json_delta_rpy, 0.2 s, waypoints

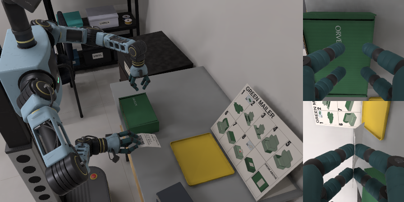R 385 -234 934, 97 8 -24, -24 -2 -97, 0, tips 18 -4 131, 19 7 130, -19 5 131, -19 -7 131. L 487 107 951, 0 1 -100, 100 2 0, 20, tips 18 18 131, 19 -18 131, -19 -18 131, -19 18 131. Base. Camera 254 -968 1815, 20 72 -66, 96 -28 -2

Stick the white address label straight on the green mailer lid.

{"right": {"position": {"x": 10.3, "y": 113.4, "z": 2.3}, "rotation": {"roll": -0.1, "pitch": -0.1, "yaw": 0.8}, "thumb": {"thumb_x": 0.0, "thumb_y": 8.8, "thumb_z": -4.2}, "index": {"index_x": 0.0, "index_y": -11.0, "index_z": -5.3}, "middle": {"middle_x": 0.0, "middle_y": -12.3, "middle_z": -6.1}, "ring": {"ring_x": 0.0, "ring_y": 10.1, "ring_z": -4.5}}, "left": {"position": {"x": 0.9, "y": 0.2, "z": -0.7}, "rotation": {"roll": -0.8, "pitch": 0.3, "yaw": 0.0}, "thumb": {"thumb_x": 0.0, "thumb_y": 0.2, "thumb_z": -0.2}, "middle": {"middle_x": 0.0, "middle_y": 0.1, "middle_z": -0.1}, "ring": {"ring_x": 0.0, "ring_y": 0.6, "ring_z": -0.2}}, "base": {"forward": -0.1, "left": 0.0, "turn_left": 0.0}}
